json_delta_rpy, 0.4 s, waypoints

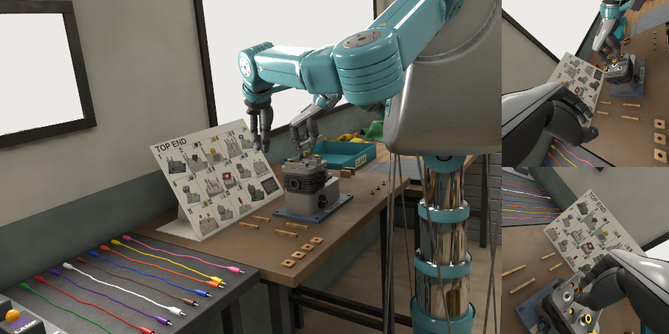R 364 31 202, 0 0 -100, 100 0 0, 2, tips 15 34 124, 16 57 125, 7 44 63. L 390 269 276, 0 0 -100, -57 82 0, 18, tips 15 -30 124, 21 -63 126, 4 -63 126. Base. Camera 7 1194 498, 40 -88 -26, -92 -39 -10

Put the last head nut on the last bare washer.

{"right": {"position": {"x": -2.5, "y": 3.6, "z": -14.9}, "rotation": {"roll": 0.4, "pitch": 0.2, "yaw": 0.3}, "grip": 0.00, "thumb": {"thumb_x": 0.9, "thumb_y": 10.8, "thumb_z": -3.7}, "index": {"index_x": 1.5, "index_y": -10.5, "index_z": -3.6}, "middle": {"middle_x": -0.1, "middle_y": 0.0, "middle_z": -0.2}}, "left": {"position": {"x": -0.1, "y": -0.6, "z": 0.5}, "rotation": {"roll": -0.1, "pitch": -0.4, "yaw": -0.1}, "thumb": {"thumb_x": 0.0, "thumb_y": -0.1, "thumb_z": 0.0}, "index": {"index_x": 0.0, "index_y": -0.2, "index_z": 0.1}, "middle": {"middle_x": 0.0, "middle_y": -0.9, "middle_z": 0.0}}, "base": {"forward": -0.1, "left": 0.3, "turn_left": 0.0}}
